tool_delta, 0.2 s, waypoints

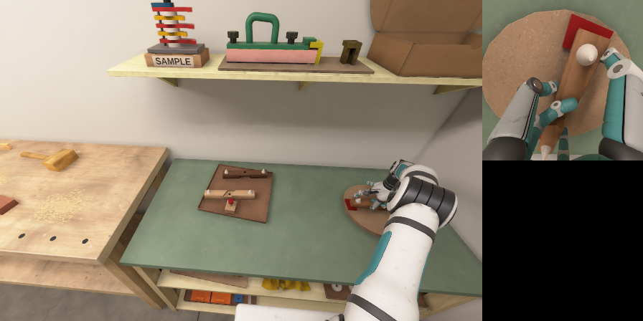R 647 776 576, 1 100 8, 69 -6 72, 145, tips 0 -21 147, 82 -23 145, 74 101 122, -54 78 145, 14 5 122. Base. Camera 831, 0 65 76, 100 0 0

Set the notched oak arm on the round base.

R502502504508493500485t500510495i497493500m500500501r498492502l499500500 B500500500
